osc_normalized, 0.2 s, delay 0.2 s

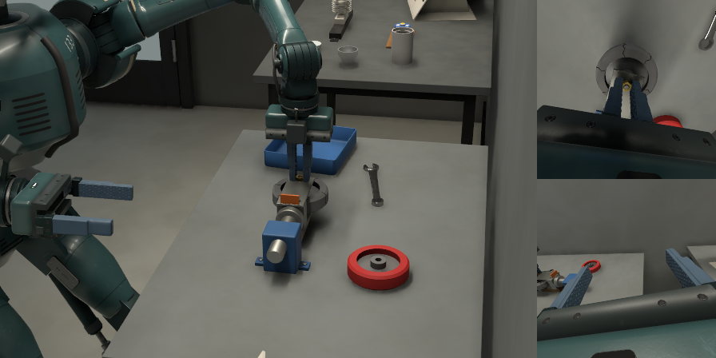R 438 -264 239, 92 38 -8, 39 -91 12, 110. L 498 181 95, -1 0 -100, 96 28 -1, 13. Base. Camera 1096 -1073 804, -41 79 -46, 89 45 -3

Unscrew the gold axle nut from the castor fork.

[0.000, 0.000, 0.000, 0.000, 0.000, 0.000, -1.00, 0.000, 0.000, 0.000, 0.001, 0.000, -0.009, 0.50, 0.000, 0.000, 0.000]
